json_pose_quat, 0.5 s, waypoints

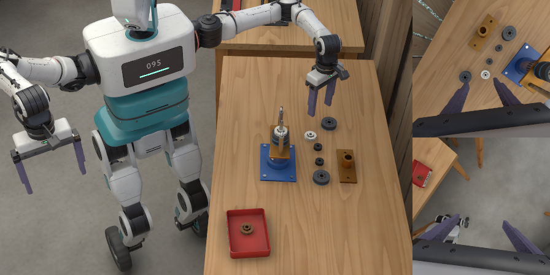R 472 -407 1193, 0 0 -100, 0 -100 0, 128. L 357 506 957, 0 0 -100, 22 -97 0, 72. Camera 1532 -491 2301, -64 31 -70, 45 89 -2
{"right": {"position": [0.472, -0.407, 1.193], "rotation": [0.001, -1.000, 0.000, 0.000], "gripper": 0.128}, "left": {"position": [0.357, 0.506, 0.957], "rotation": [0.000, 0.994, 0.112, 0.000], "gripper": 0.072}}

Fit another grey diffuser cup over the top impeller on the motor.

{"right": {"rotation": [0.000, -1.000, 0.001, 0.000]}, "left": {"position": [0.338, 0.578, 0.869], "rotation": [0.000, 0.993, 0.117, 0.000]}}
